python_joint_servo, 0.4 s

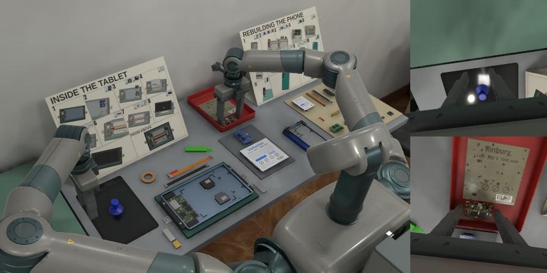R joints 104 33 -110 77 -76 81 -139, 715 -251 16, 0 0 -100, 0 -100 0, 78. L joints 124 54 -123 103 -73 82 -48, 581 373 70, -1 1 -100, 100 0 -1, 50. Torso joints 500. Camera -208 574 1022, 59 -46 -66, -59 -81 3
right.servo_j([1.823, 0.576, -1.913, 1.347, -1.322, 1.420, -2.430])
right.gripper.move(0.078)
left.servo_j([2.158, 0.943, -2.152, 1.794, -1.267, 1.422, -0.839])
left.gripper.move(0.050)
torso.move(0.500)

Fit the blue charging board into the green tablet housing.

right.servo_j([1.868, 0.576, -1.899, 1.344, -1.295, 1.469, -2.346])
